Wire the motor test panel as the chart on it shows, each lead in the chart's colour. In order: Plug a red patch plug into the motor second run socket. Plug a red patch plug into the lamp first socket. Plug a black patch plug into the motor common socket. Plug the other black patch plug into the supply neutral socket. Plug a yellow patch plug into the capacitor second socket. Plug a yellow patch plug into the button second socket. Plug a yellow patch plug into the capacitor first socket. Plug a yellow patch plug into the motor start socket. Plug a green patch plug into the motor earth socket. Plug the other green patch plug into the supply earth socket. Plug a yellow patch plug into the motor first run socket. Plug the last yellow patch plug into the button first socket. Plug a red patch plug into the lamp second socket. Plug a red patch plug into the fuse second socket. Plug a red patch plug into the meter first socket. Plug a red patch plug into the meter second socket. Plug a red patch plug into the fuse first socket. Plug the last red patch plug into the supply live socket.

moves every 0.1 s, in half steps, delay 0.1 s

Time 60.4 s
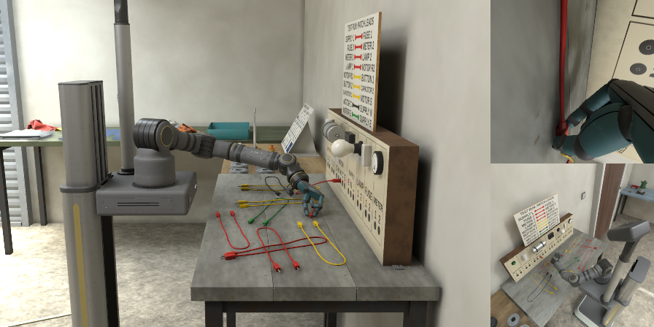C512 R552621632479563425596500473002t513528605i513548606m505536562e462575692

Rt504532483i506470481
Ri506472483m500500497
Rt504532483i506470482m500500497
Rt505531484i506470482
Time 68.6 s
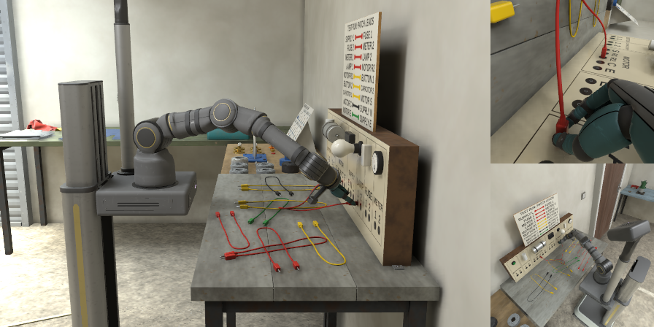C512 R579603607576565502498500600001t514530604i514552606m504534554e486540620

Rt499491500i498508499m500501503
Rt499486501i499513499m501501503
Rt499484501i499513499m501502505
Ri500508500m501501505
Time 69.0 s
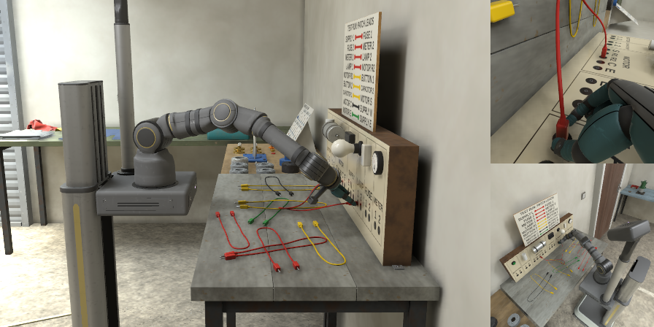C512 R579603607576565502498500600016t513519604i513562605m505535556e486540620

Rm500501505
Rm500501503
Rm500501502
hold
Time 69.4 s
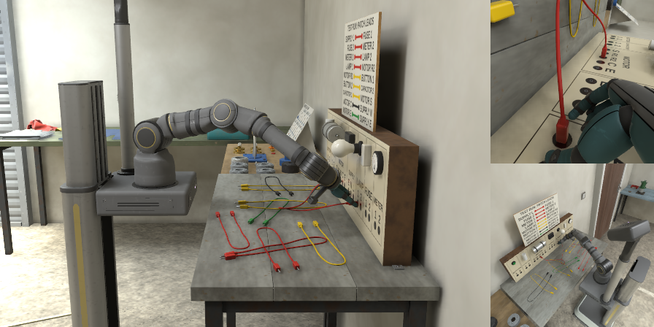C512 R579603607576565502498500600028t513511604i513568605m505536562e486540620

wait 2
R487492500
R466478499
R434462501
R400450503
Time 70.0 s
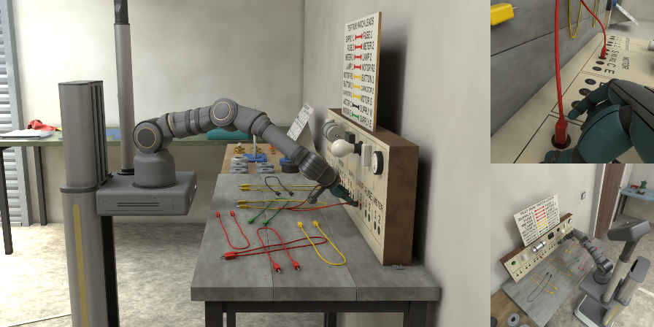C512 R577602607576565501498500600028t513511604i513568605m505536562e485535621

R389450504500510503500
R397460508501530506500
R420472510502552511500
R443484510504570515500
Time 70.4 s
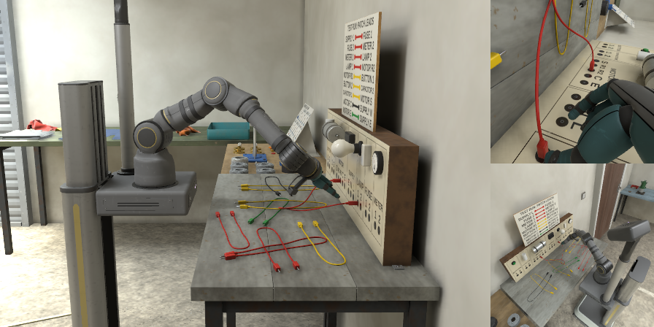C512 R563596607576565498502500600028t513511604i513568605m505536562e479522625

R460490510507580518500
R471494508507584518500
R477496508510588517500
R480498507511588518500
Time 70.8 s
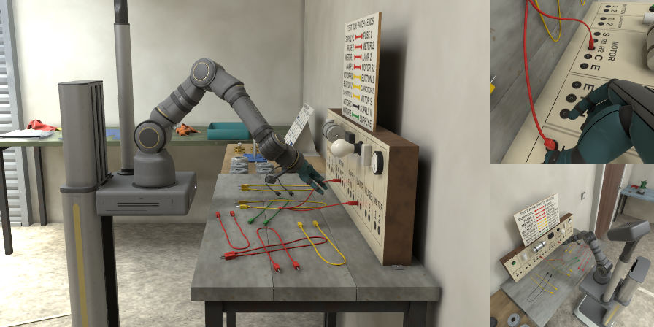C512 R555593608563571470544499590028t513511604i513568605m505536562e468507635

R482498507514588518500
R484498505515588516500
R485498504518588513500
R488498503519588512500
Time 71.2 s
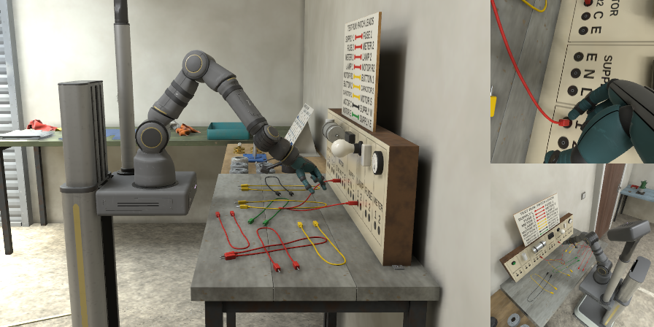C512 R553593608542578453575499566028t513511604i513568605m505536562e464504639

R486500502522588511500
R489498502524588508500
R489498502525588506500
R490498500528586503500
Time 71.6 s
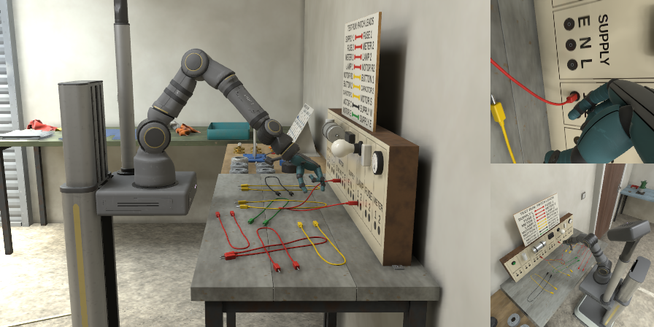C512 R549594608511586449598499521028t513511604i513568605m505536562e463504648

R490498497527586500500
R488498496528586496500e514516528
R488498496529586492500e514516525
R488498496528586489500
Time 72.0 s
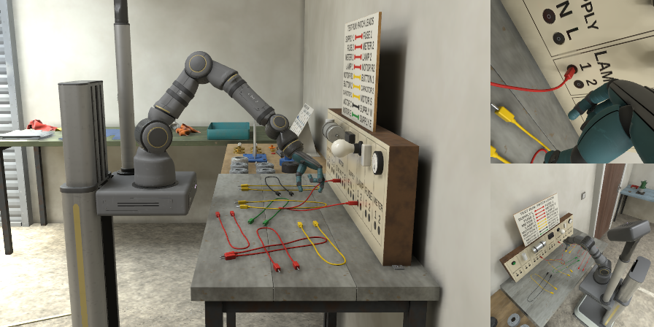C512 R547594608491592462597500477028t513511604i513568605m505536562e465506653

R486498495529584484500
R486498495529584482500
R484498495527582478500
R484498495526582475500
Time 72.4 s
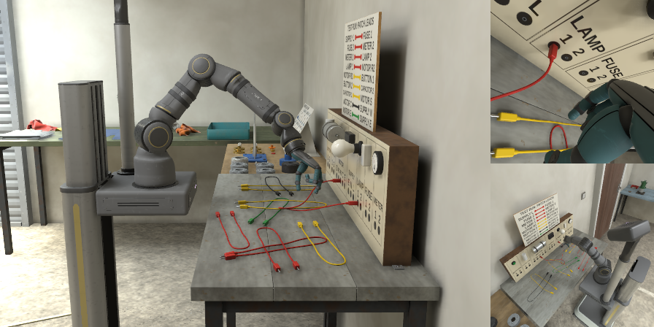C512 R545594608486597482578500438028t513511604i513568605m505536562e466508656

R482500497523582472500
R482500497521582468500
R481500496516582465500
R480500497513582462500
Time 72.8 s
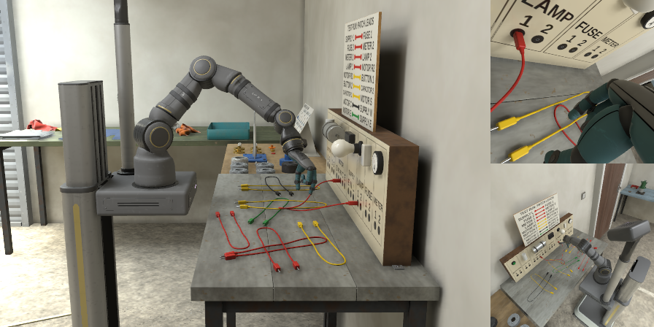C512 R543594608496600498545500411028t513511604i513568605m505536562e467510660

R478500499510580460500
R479500502506580459500
R479500502502580457500
R480502503498580456500
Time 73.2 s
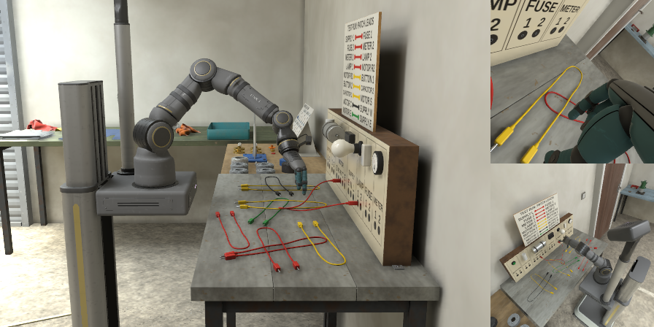C512 R540594609517599501506500400028t513511604i513568605m505536562e466513667

R480502503492578457500
R479502504488578456500
R481502506482578457500
R481502506478578459500
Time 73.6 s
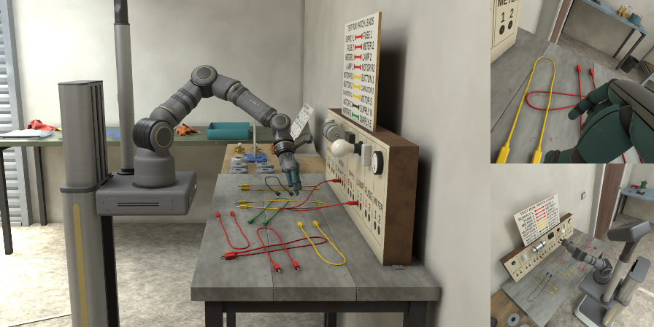C512 R538594609536592487466500406028t513511604i513568605m505536562e465520677

R482502507474578461500
R482504507470578463500
R483506510466576465500
R483508510464576468500
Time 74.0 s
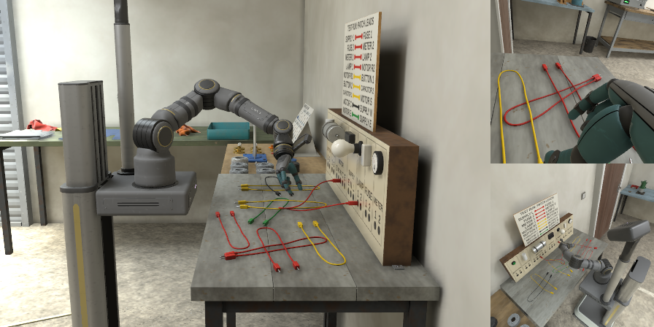C512 R535594609543581459431500427028t513511604i513568605m505536562e467534685

R483508510460576473500
R482508507458576476500e540616493
R479512504460568483500e535616486
R474518505467554488500
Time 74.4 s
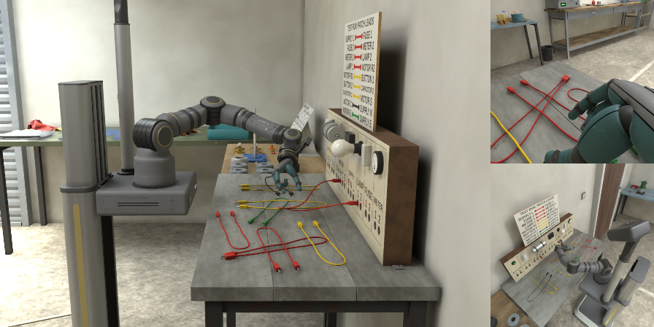C512 R532594609532564430409500459028t513511604i513568605m505536562e472550686

R475520504478536493500
R482514501
hold
hold
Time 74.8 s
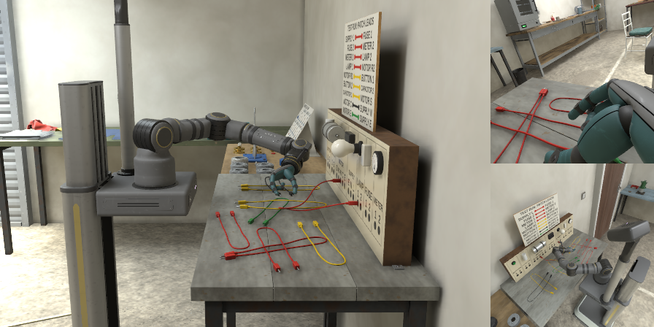C512 R528596610519553417403500478028t513511604i513568605m505536562e474557684

hold
hold
B500502500
B500509500
B500519500
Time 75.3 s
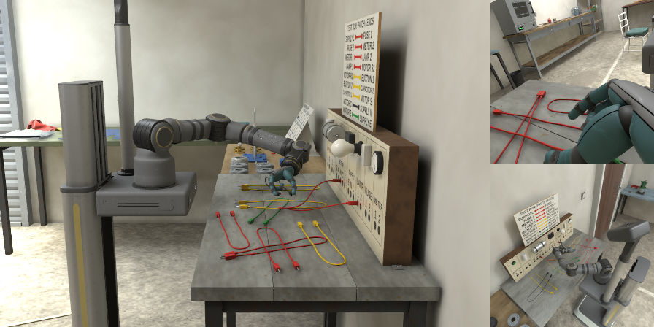C512 R528597610518553417402500478028t513511604i513568605m505536562e474558686

B500531500
B500541500
B501550500
B501557500
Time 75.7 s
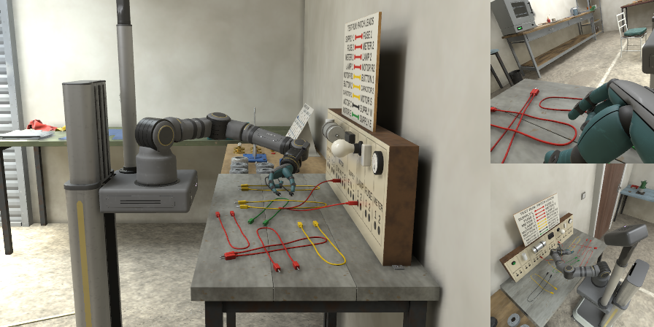C512 R528597620519553417402500478028t513511604i513568605m505536562e474557695

B501563500
B500569499
B501573499
B501575500
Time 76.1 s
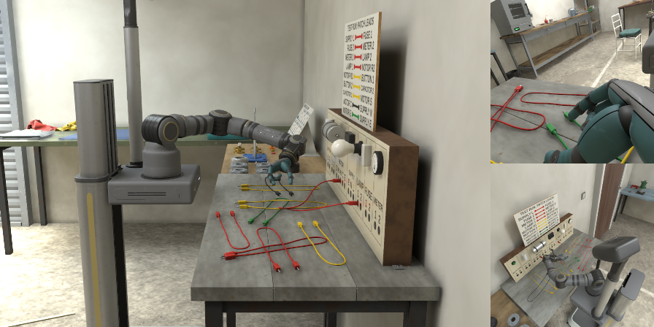C512 R529597648518553417402500478028t513511604i513568605m505536562e475557727

B501575500
B500573500
B501570500
B501566500
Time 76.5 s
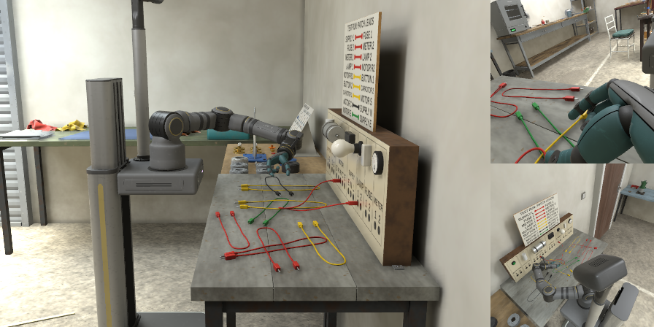C512 R529597675518553417402500478028t513511604i513568605m505536562e475557750

B501560500
B500553499
B500544500
B500535500
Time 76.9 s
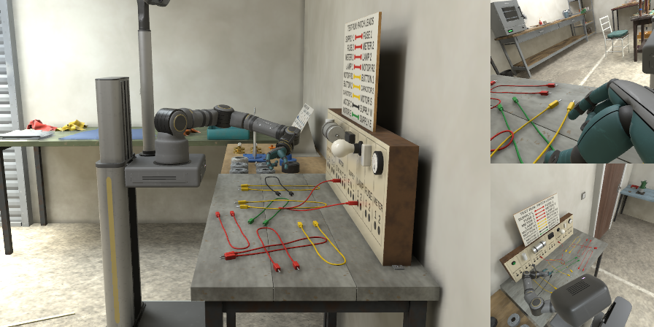C512 R529597701518553417402500478028t513511604i513568605m505536562e476557778

B500524500
R500500497 B500513500
hold
hold
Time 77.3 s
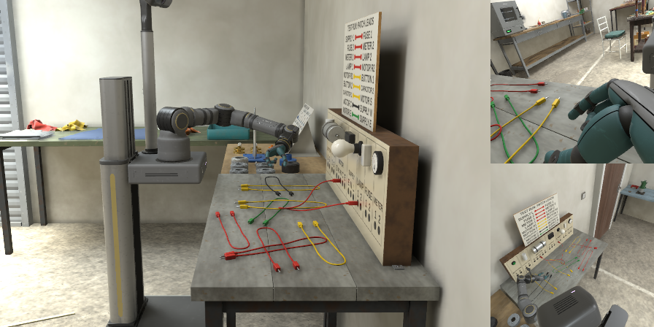C512 R530597710518553417402500478028t513511604i513568605m505536562e476557785

hold
hold
hold
R501500498502500501500
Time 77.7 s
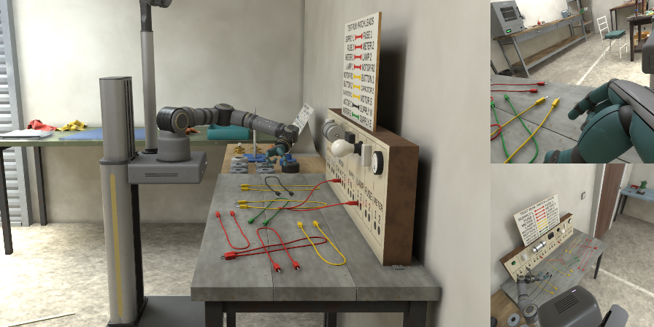C512 R530597710518553417402500478028t513511604i513568605m505536562e476557785

R502504497506498502500
R506508495512494504500
R510512493521488508500e502488497
R516518492530482510500e504482495
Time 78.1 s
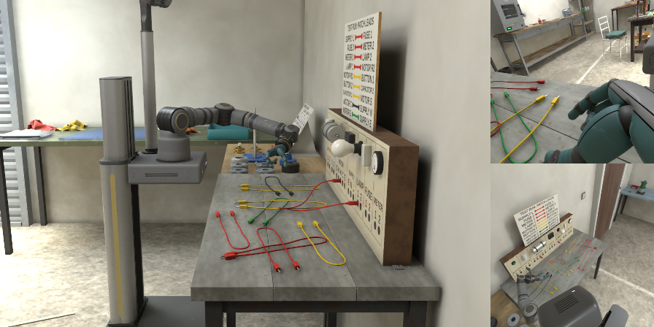C512 R530598710519557420403499476028t513511604i513568605m505536562e476556784

R520522493538476513500e505480494
R526526495545470514500e508468489
R531528496549464514500e507462488
R537528498554456515500e510458483
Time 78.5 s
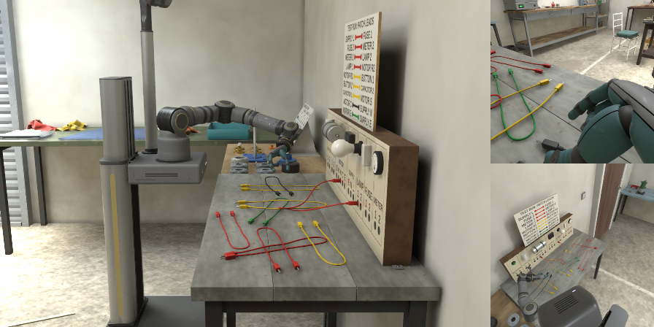C512 R534602710524573437407499463028t513511604i513568605m505536562e477553783

R544526501556448515500e509458482
R550522503559440512500e510452477
R557514508558432509500e506446475
R561506508556424502500e506440472
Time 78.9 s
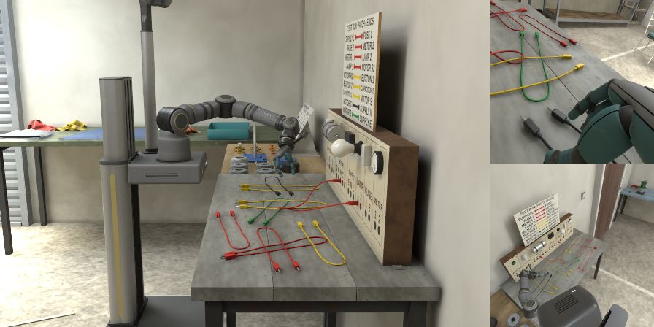C512 R541606711532590469421507440028t513511604i513568605m505536562e478546780

R564494508550416497500e503436470
R568482506543410490500e500432467
R571470498533408482500e500432460
R571466488524408475500e499428452
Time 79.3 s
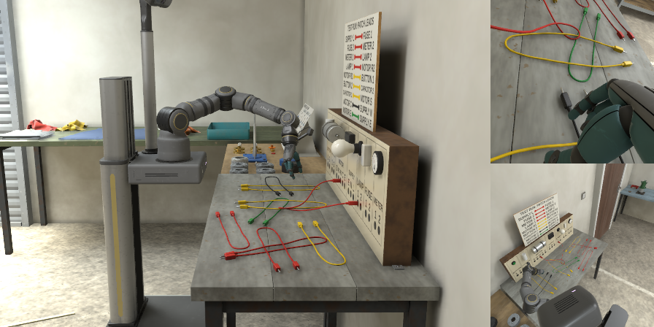C512 R551605714539592507453527416028t513511604i513568605m505536562e479537775

R571466468512414461500e501426438
R566474442501430448500e501422418
R555480414488454439500e500422403
R532484391474482438500e495424394
